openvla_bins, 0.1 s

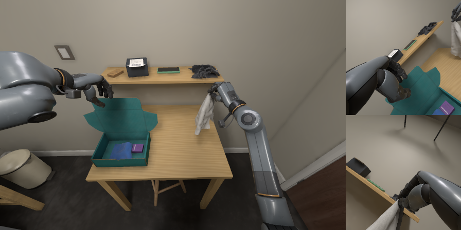R 180 -108 607, -29 -18 94, -17 -96 -24, 0, tips 14 39 124, 24 50 125, 6 52 125, -13 48 121. L -247 -57 471, 7 54 84, -25 82 -51, 26, tips 17 -26 124, 25 -68 125, 6 -68 125, -15 -68 121. Base. Head 0 42. Camera 1450, 0 -74 -67

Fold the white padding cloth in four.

128 128 128 128 128 128 0 128 128 128 128 128 128 128 128 128 128 128 128 128 128 128 128 128 128 69 128 128 128 128 128 128 128 128 128 128 128 128 128 128 128 128 128
